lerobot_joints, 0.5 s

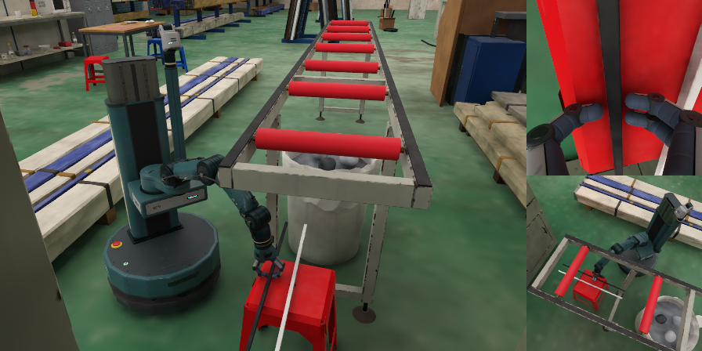R joints -16 0 60 66 3 41 -30, 646 181 422, 20 9 -98, 70 68 21, 19, tips 0 -17 108, 10 16 109, -10 16 109. Torso joints 247. Camera 1475 -373 1320, -75 48 -45, 54 84 0
{"j1.pos": -16.4, "j2.pos": 0.0, "j3.pos": 60.3, "j4.pos": 66.2, "j5.pos": 3.1, "j6.pos": 41.1, "j7.pos": -29.7, "grip.pos": 18, "thumb_x.pos": 0.0, "thumb_y.pos": -17.4, "thumb_z.pos": 107.9, "index_x.pos": 9.7, "index_y.pos": 16.3, "index_z.pos": 109.3, "middle_x.pos": -9.7, "middle_y.pos": 16.3, "middle_z.pos": 109.3, "t1.pos": 247.5}

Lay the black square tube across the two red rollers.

{"j1.pos": -16.4, "j2.pos": 0.0, "j3.pos": 61.2, "j4.pos": 65.6, "j5.pos": 3.2, "j6.pos": 40.8, "j7.pos": -29.8, "grip.pos": 0, "thumb_x.pos": 0.0, "thumb_y.pos": -12.1, "thumb_z.pos": 108.4, "index_x.pos": 9.7, "index_y.pos": 7.1, "index_z.pos": 109.3, "middle_x.pos": -9.7, "middle_y.pos": 7.3, "middle_z.pos": 109.4, "t1.pos": 247.2}
